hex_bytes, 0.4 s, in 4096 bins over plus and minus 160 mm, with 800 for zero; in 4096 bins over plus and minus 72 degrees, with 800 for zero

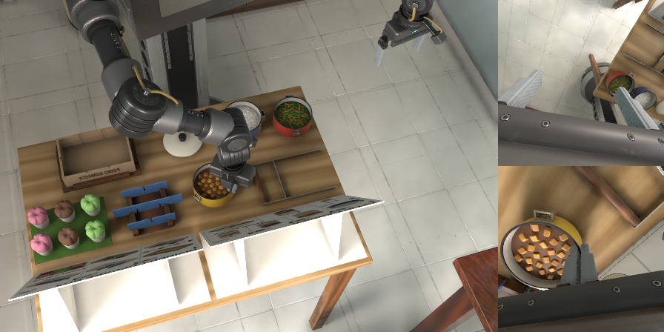R 1 1421 723, 0 100 0, 93 0 -37, 3. L 420 1145 977, 0 100 0, -89 0 -46, 110. Base. Camera 1475, 3 87 49, 100 -3 0

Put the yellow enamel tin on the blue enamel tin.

A977EC55D8097FD8BFFF5800800800800800800000800800800
